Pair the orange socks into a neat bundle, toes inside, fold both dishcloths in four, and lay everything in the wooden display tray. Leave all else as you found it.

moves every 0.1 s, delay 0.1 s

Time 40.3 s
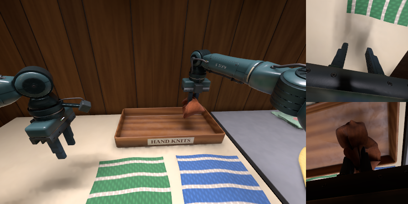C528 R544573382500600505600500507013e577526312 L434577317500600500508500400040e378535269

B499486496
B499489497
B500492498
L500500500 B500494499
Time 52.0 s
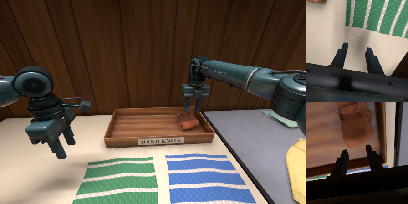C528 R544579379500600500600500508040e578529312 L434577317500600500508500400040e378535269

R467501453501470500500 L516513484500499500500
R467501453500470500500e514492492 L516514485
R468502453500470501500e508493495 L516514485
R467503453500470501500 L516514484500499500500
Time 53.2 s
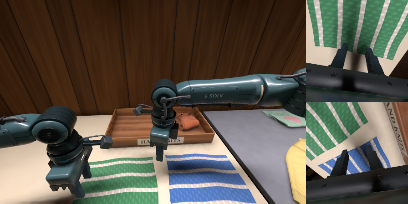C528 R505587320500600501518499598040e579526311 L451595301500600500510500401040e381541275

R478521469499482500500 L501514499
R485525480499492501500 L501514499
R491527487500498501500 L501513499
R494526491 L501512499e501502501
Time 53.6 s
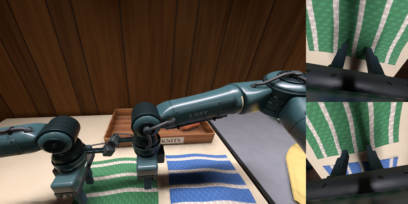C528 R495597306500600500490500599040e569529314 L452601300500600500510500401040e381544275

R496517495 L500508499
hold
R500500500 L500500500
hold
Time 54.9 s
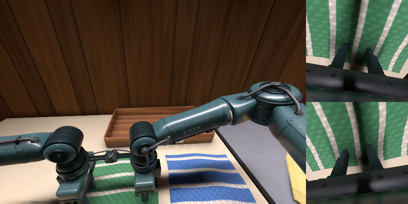C528 R493607305500600500488500599035e566534316 L452607301499600501512501401040e381546276

R501504499499500499490 L500504499500500500490
R501504498499500500490 L500504498499500500490
R501503499499500500490 L499503499499500500490
R500504500499500500492 L499503500500500500490
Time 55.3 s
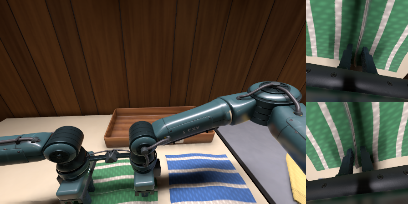C528 R493607305500600500488500599016e566534316 L452607301500600501512501401021e381546276

R500504499500500500495 L499504500500500500493
R500503498 L500504499499500500494
hold
hold
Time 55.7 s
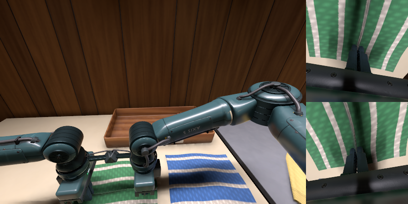C528 R493607305500600501488499599004e566534316 L452606300500600501512501401003e381546276

R500482499499500499500 L500482499
R500461500 L500461499499501500500
R500450500499500500495 L500450500
R501450500 L501450500e501475499
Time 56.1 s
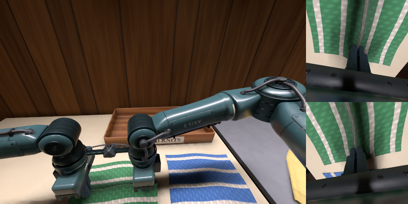C528 R493599305501600500488500599003e567530315 L452598300500600500512500401003e381542276

R500450501500500500500 L501450501e502473499
R500453501 L501453501
R500472500 L500472500
R500490500 L500490500
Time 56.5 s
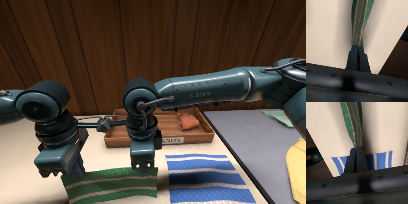C528 R493578305500600499488501599002e569521312 L452578300499600500511500401003e382533275

hold
L500501500500500499500
hold
hold
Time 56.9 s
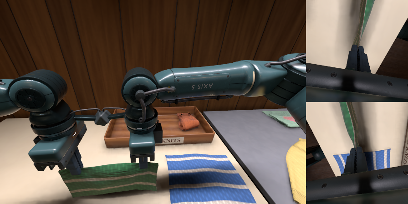C528 R493576305501600499488501599002e569519312 L452575300500600500511500401003e382532275

L500500500
hold
hold
hold
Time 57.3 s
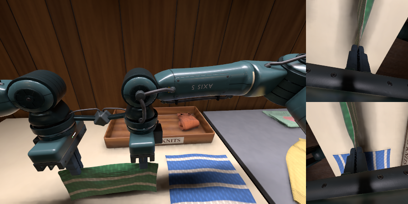C528 R493576305501600499488501599002e569520312 L452575300500600500511500401003e382532275

hold
hold
hold
hold
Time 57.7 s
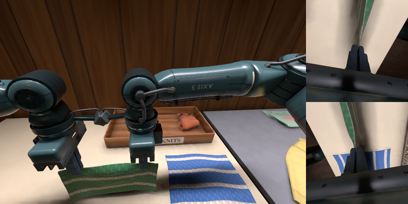C528 R493576305501600499488501599002e569520312 L452575300500600500511500401003e382532275

R505500505500486500500 L510500485500486501500
R509500510501472501500 L520500470500471501500
R510501511501467501500 L526500465500466500500
R507501510500467500500 L527501467499466500500
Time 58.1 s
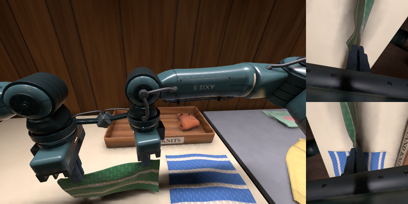C528 R495576307500600500468500595002e571522312 L456575294499600500531500405003e384530277

R503504510500470500500e502507502 L524503473499469500500e519483514
R498508510500475500500 L519507481499475500500e515486511
R491514513501485500500 L504514496499485500500
R484520517501494500500 L489520510500494500500
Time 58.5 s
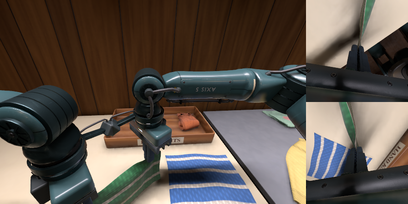C528 R496578311500600500431500572002e572525313 L466577282500600500569500428003e391523283

R479523520500498500500 L481523518500498499500
R479524520 L479524521
R480525519 L479526520
R481527519 L480527518
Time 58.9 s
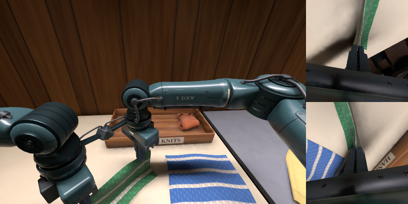C528 R488587319500600499427501568002e564531315 L460586289500600499573499432003e385531279

R483528517 L482528517
R485529515 L484528516
R486528514 L486527514
R488525512500500500510 L488525511501500501509
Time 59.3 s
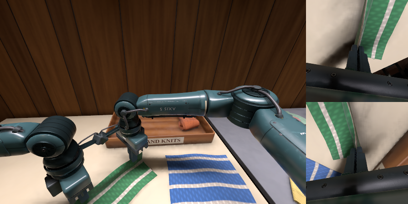C528 R481599326500600500427501568002e556538317 L452598296501600499573499432003e380539274

R493515507 L493516506
hold
hold
R499499500501500500504 L499499501500500500505
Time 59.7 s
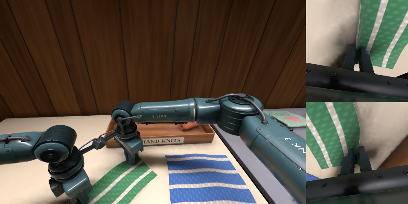C528 R477606329500600499427501568012e551542317 L449605299500600500573500432012e379542273

R495499505 L495499505
R491499509500500500503 L490498509500500500503
R490499510 L489499511
R490501509 L490501510
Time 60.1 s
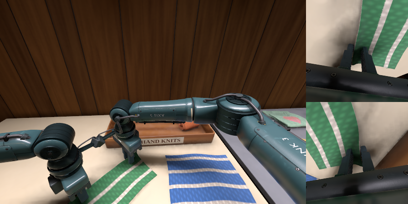C528 R475605331500600500427500568019e549542316 L447605301500600500573500432020e378542271

R493504507 L493504507e498498497
R495506504 L496505504
R498504502 L498503502
hold
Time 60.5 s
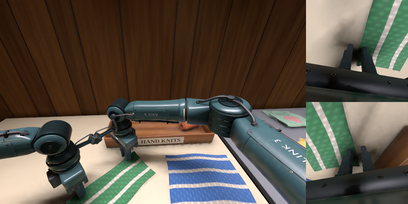C528 R472606334500600500427500568019e545543316 L443606304500600500573500432020e377541270

hold
hold
R505487495499502502500 L504488497501502498500
R509476489498505504506 L507477496503506496506
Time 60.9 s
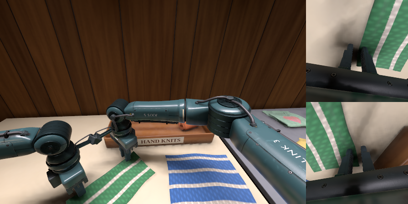C528 R472606334500600500427500569019e545543316 L443606304500600500573500432020e377542270

R512479480496516505500 L506480504505517495500
R512490472495528507510 L504490513505528493507
R509497469495535508500e533497500 L505497518505534491500
R506498468495538509505e530497499 L508499518504537490505
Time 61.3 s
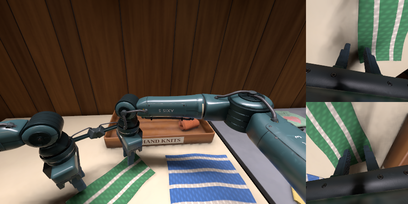C528 R477599325490599496450499587031e556540317 L446599307510599505549499413031e376540267

R501499470496538509500e523496498 L512499517503538490500
R498499473498539510506e518498498 L516499515502539490505
R495499476500539510500e510496498 L518500511501538490500
R493498478501538510504e502495499 L520499508499538490505
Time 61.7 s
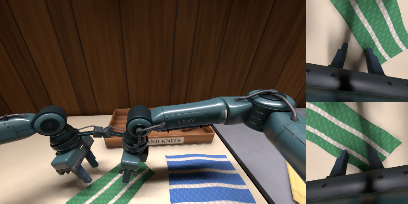C528 R478599312474597502505499600042e566540316 L451599314526597498495499400041e377543269

R492501482502537509500 L521501504498537491500
R492502487502535508500 L522503501498534492500
R493510492502527505500 L519511496498527495500
R495515496501519502500 L515515494499518498500e513504515
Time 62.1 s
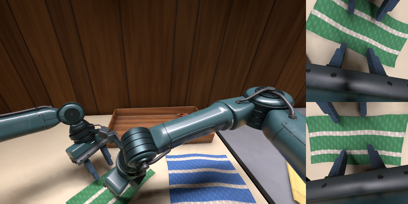C528 R475600305468592521554500584046e565538316 L460600315532593479446500416046e383546279

R497511498500510501500 L508511496500509499500e508502508
R499504500 L502503499500503500500
L500500500
hold
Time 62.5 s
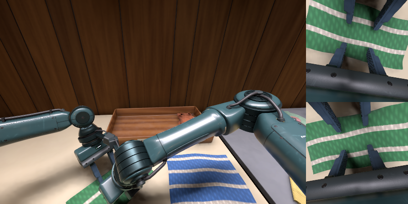C528 R474603305470592525564500577046e560540317 L463603314530592475435500424046e387547283

R500501500 L499501500
R498504500500499499500 L497506498500498500500
R496508500499498499500 L496511497500497500500
R497507500 L497510497
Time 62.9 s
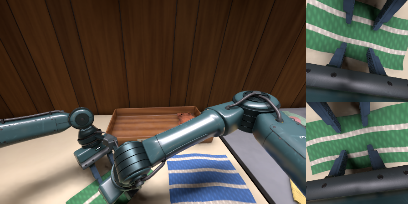C528 R473605305470592525563499577046e560541317 L463605313530592475437500422046e386548282

R499504500 L500506499
R499503501
R498503501500500500497 L500505499500500500496
R498504500500500500506 L500505498
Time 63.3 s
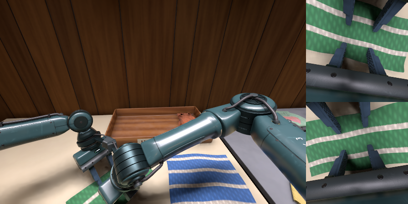C528 R472606305470592524563500578046e559542317 L462606313531592476438500422046e386549282

R499504500500500500490 L499505498
L500505499
R501504501499500500505 L501504500499500501496
L500504500
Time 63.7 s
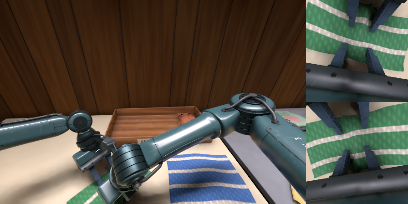C528 R472606305470592525563499578033e558542317 L462606313531592476438500422039e385549281

R500504500 L499504499500500500495
R500504500500500500495 L500505499
R501504501499500500490 L500505500500500500490
R501504500499500500490 L500504500499500500490
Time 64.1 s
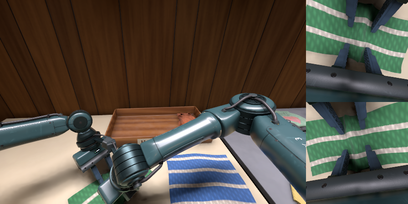C528 R472606305469592525563500578033e558542317 L462606313531592476438501422030e385549281

R500504499499500499490 L499504499499500500490
R500504499 L500505499500501500490
R500505501499500500490 L500505500500501501492
R500504500
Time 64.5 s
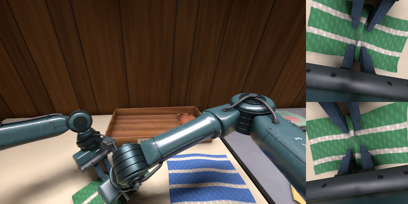C528 R472606305470592525563500578015e558542317 L462606313531592476437501422012e385549281

R500504499499500500494 L499505499500500500495
R500504500500500499495 L500504500500500500495
R501505501 L501504501500500500495
L501504501499500500495
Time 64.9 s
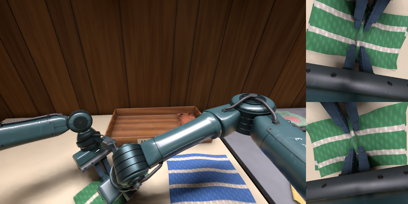C528 R472606305470592525563500578009e559542317 L462606313530592476437500422009e385549281

L500504500499500500495
hold
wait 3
R501502501499500499503
R501500501499500499513
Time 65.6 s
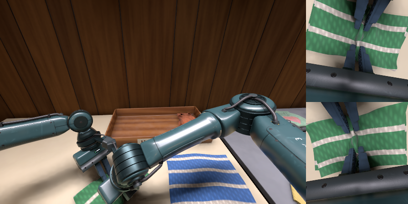C528 R472606305470592525563500578009e559542317 L462606313531592475437500422009e386549282

hold
hold
R500500500
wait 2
R500500500500500501500
R501500499
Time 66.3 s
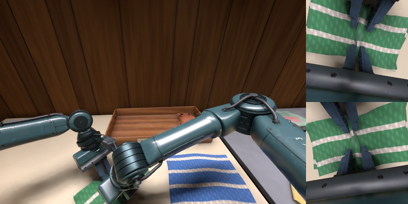C528 R472606305470592524563500578022e559542317 L462606313531592475437500422009e386549281

R501501499
R500502500
R499503501
R499504501
R499505501500500500490
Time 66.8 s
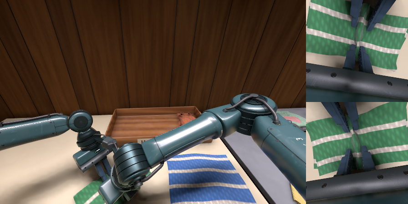C528 R472606305469592524563500578022e559542317 L462606313531592475437500422009e386549282

R499504500500500500490
R499504500500500500490
R500504500500500500495
R500504501499500500494
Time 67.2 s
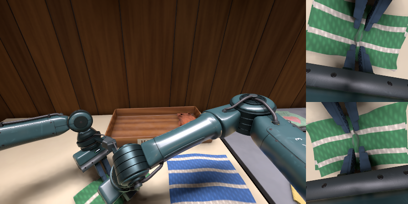C528 R472606305469592525563500578008e559543317 L462606313531592475437500422009e386549282

R500505500
hold
hold
R500491500 L500491501500500501500
R500478500499499499490 L501478501
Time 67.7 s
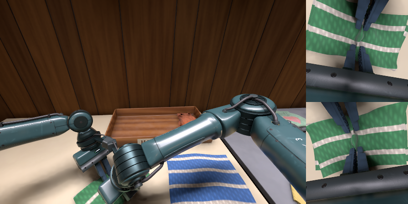C528 R472606305469592525563500578005e559543317 L462606313531592475437500422009e386549282

R499469500500499499500 L501468500501500500500
R500470500 L501469499
R500481500 L500481500
hold
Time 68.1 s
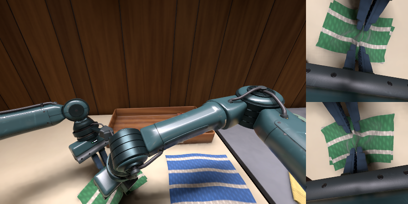C528 R472595305470592524562500578003e560536316 L462594313530592476438500422009e385545281

hold
hold
hold
hold
R500479502 L500479502500499500500e502488501
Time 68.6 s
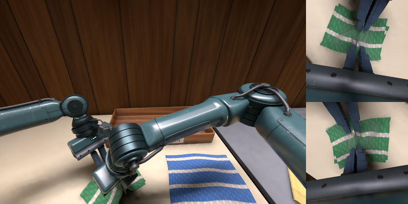C528 R472593305470592524562500578003e560536316 L463593313530592476438500422009e386544281

R501460506500497500500 L501460504500496500500e500480499
R506457517502487499500 L502457512501487499500e500481498
R510466530503477499500 L504466522502477499500e500486498
R513471540503470499500 L506471529502470499500e500487498
